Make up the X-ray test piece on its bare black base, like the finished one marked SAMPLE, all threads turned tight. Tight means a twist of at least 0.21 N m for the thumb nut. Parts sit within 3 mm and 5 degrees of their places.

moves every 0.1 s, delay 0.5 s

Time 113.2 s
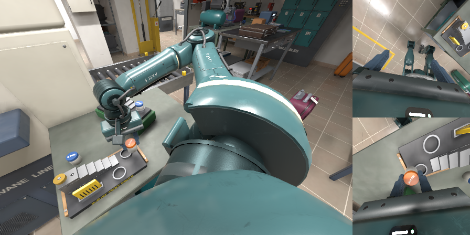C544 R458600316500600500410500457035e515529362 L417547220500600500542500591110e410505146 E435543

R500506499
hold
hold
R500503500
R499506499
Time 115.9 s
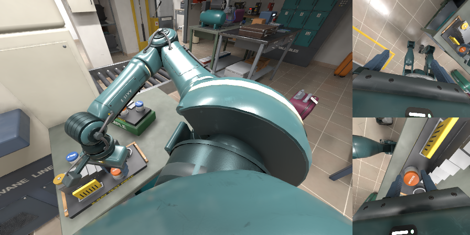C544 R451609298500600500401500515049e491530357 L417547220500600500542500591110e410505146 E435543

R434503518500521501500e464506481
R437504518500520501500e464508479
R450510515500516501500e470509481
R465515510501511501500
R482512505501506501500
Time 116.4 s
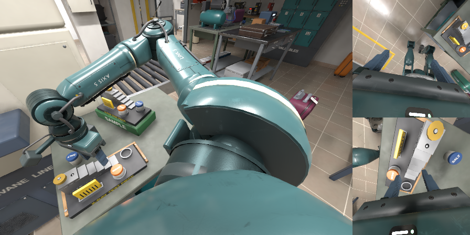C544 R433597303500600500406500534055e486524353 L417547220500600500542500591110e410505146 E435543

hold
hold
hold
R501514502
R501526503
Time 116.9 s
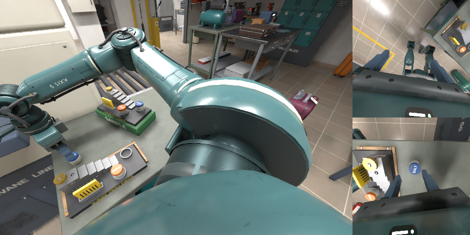C544 R405601311501600500421501561055e469528343 L417547220500600500542500591110e410505146 E435543

R501530503
R500524501
R500513500
R500504500
hold
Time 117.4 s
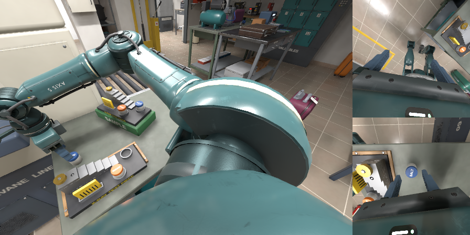C544 R403604312500600500422500563055e468529343 L417547220500600500542500591110e410505146 E435543

R500500500500500500472
hold
hold
hold
hold
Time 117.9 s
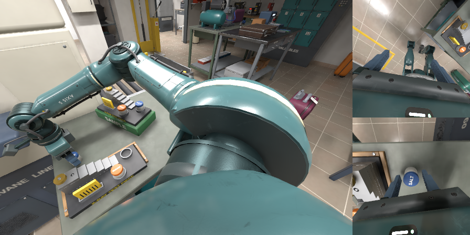C544 R404614312500600500422500563055e467534343 L417547220500600500542500591110e410505146 E435543

hold
hold
hold
R504490503500491500500
R509480507500480500500
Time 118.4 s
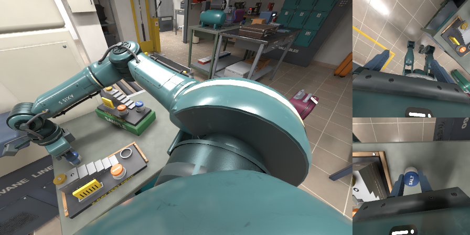C544 R404614312500600500422500563035e467534343 L417547220500600500542500591110e410505146 E435543

R515480512500468500500
R519488515500460499500
R521493517500456499500
R521495517500455499500
R521497516500454499500
R521497515500454499500e523497512
R522497513500454500500
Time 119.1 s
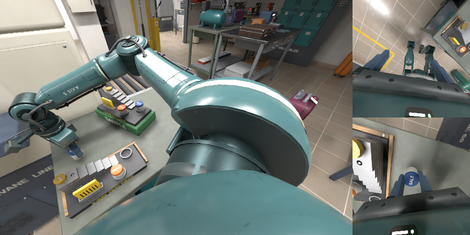C544 R408607316500600500405500532035e472532346 L417547220500600500542500591110e410505146 E435543

R522496510500454500500
R523497506501455499500
R522497503501455499500
R522497500500454499500
R523496497500454499500e520497506
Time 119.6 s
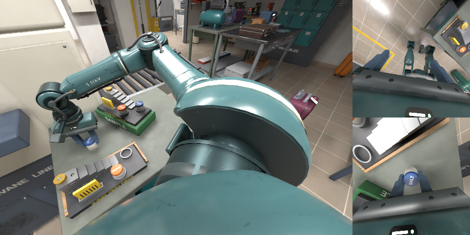C544 R419605324500600500412500452035e484531354 L417547220500600500542500591110e410505146 E435543

R524496494500455499500e519497505
R524496491500455499500e517498504
R524497489500454499500
R524497489500454499500
R524498488499455499500
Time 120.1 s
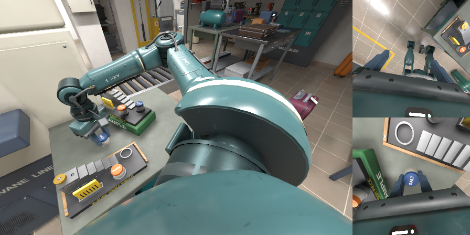C544 R431603326500600500476500403035e495532358 L417547220500600500542500591110e410505146 E435543

R523499489499457499500
R519503491500464500500e512502502
R514507493500473500500e507501501
R508506496500485499500
hold
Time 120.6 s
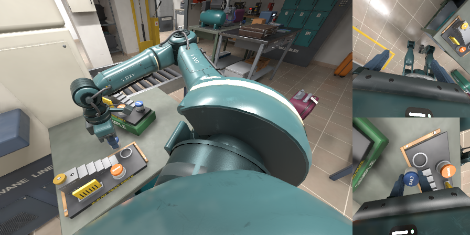C544 R444601321500600500556500417035e504531360 L417547220500600500542500591110e410505146 E435543

hold
hold
R499504500500500501500
R499509501
R500511501
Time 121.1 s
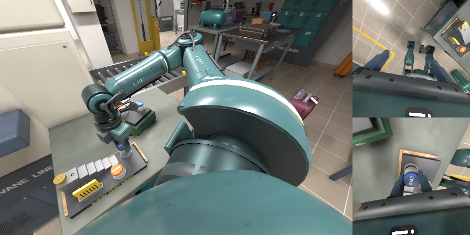C544 R452603317500600500589500454035e510532361 L417547220500600500542500591110e410505146 E435543

R500509501
R500505500
R500502500500499500500
R500500500
R500500500500500500500
hold
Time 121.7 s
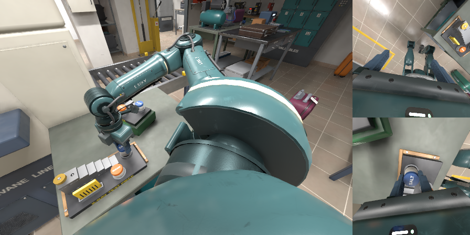C544 R451606318500600500589500454035e509533361 L417547220500600500542500591110e410505146 E435543

R500503500
R500506500
R500505500
hold
hold
R500500500500500500514
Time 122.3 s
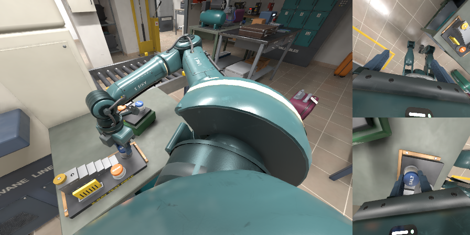C544 R452607318500600500589500454035e509534362 L417547220500600500542500591110e410505146 E435543

hold
hold
hold
hold
hold
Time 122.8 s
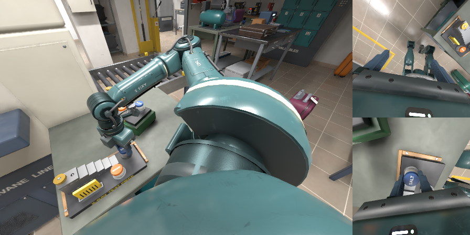C544 R451609318500600500589500454035e509535362 L417547220500600500542500591110e410505146 E435543

R500485500
R500467500500500500531
R500450499
R500443499e507479498
R500449499e504480497
R500462499e503485498
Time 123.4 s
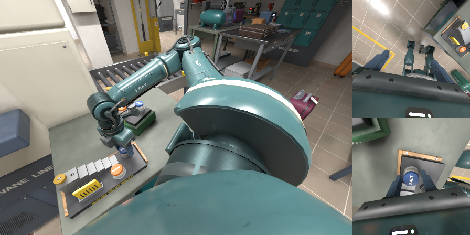C544 R452609318500600500589500454049e509535362 L417547220500600500542500591110e410505146 E435543

R500480500
hold
R500500500
hold
hold
